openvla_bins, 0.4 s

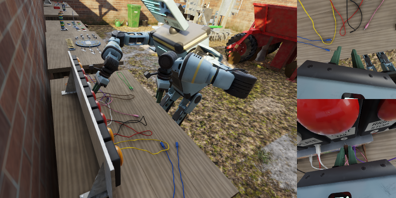R -338 -44 980, -57 79 23, -47 -54 70, 12. L 50 -3 817, -17 81 56, -6 -57 82, 32. Base. Camera 686, 9 -82 -57

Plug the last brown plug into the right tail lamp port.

118 130 123 128 128 129 0 128 128 128 128 128 128 75 128 128 128
